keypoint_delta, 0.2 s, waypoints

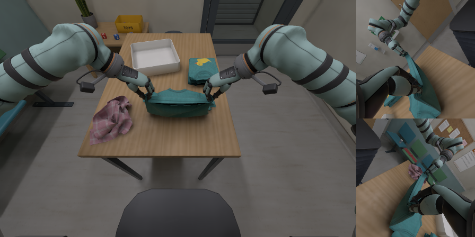R 118 337 297, 0 100 7, -100 -1 9, 0, tips 15 41 104, 21 51 105, 5 48 106. L -115 335 298, 0 100 7, -100 0 -8, 0, tips 14 -41 104, 16 -53 105, 4 -48 105. Base. Head 0 48. Camera 1317, 0 84 54, 100 0 0

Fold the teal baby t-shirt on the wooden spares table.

R500532471500500494500500493t503532480i495479490m499487493 L500532471496500494505500492t503468480i501525489m500511494 B501501500
